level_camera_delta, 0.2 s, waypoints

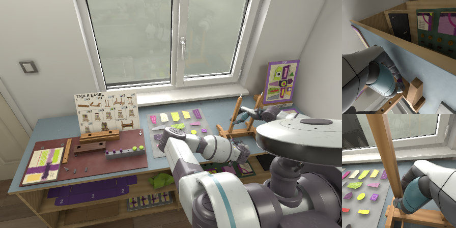R 446 955 1012, -64 77 -4, -8 -1 100, 14, tips 21 40 152, 28 73 154, 6 75 154. L 457 1078 933, -27 28 92, -90 -40 -14, 1, tips 22 -44 153, 24 -74 154, 9 -56 79. Base. Camera 1112, 1 67 75, 100 -2 0

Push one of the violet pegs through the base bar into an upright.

R500503500499500500486t503530489i501478490m500489496 L500501502501500501499t504472489i505527489m500501501 B500500500
